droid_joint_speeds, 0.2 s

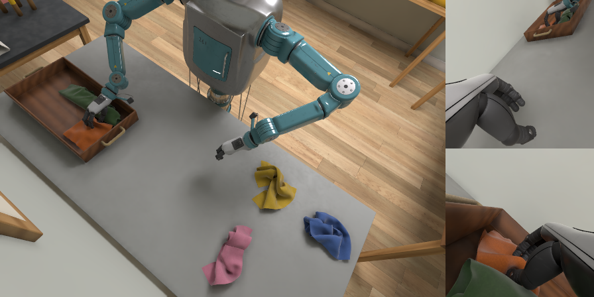R joints 62 42 -92 83 -19 -43 106, 633 -246 831, 50 0 -86, 86 0 50, 20, tips 15 29 124, 21 64 125, 4 64 125. L joints 102 83 -120 118 87 -31 5, 411 313 920, -9 -15 -98, -87 50 0, 40, tips 15 -20 124, 21 -74 125, 4 -74 125. Torso joints 325. Base. Camera 849 486 1792, -44 -20 -87, -59 80 12

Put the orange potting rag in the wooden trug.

[0.01, 0.02, 0.00, 0.05, 0.01, -0.02, -0.01, 0.79, 0.000, 0.000, 0.000, 0.000, 0.000, 0.000, 0.000, 0.000, 0.000, 0.00, 0.00, 0.00, 0.00, 0.00, 0.00, 0.00, 0.58, 0.000, 0.000, 0.000, 0.000, 0.000, 0.000, 0.000, 0.000, 0.000, 0.000, 0.000, 0.000, 0.00]
